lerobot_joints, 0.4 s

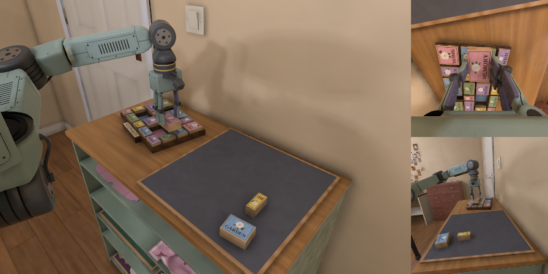R joints -59 103 79 103 75 98 67, 707 49 95, 0 0 -100, -92 39 0, 45. Torso joints 577. Base. Camera 107 -429 494, 73 42 -53, 50 -87 0
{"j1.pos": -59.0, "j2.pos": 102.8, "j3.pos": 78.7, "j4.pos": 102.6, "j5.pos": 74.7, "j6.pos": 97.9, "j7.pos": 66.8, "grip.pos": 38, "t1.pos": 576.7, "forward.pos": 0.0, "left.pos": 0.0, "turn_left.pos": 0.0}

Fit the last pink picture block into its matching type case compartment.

{"j1.pos": -63.0, "j2.pos": 100.8, "j3.pos": 79.8, "j4.pos": 101.6, "j5.pos": 77.2, "j6.pos": 97.9, "j7.pos": 75.8, "grip.pos": 29, "t1.pos": 576.7, "forward.pos": -0.1, "left.pos": 0.0, "turn_left.pos": 0.0}
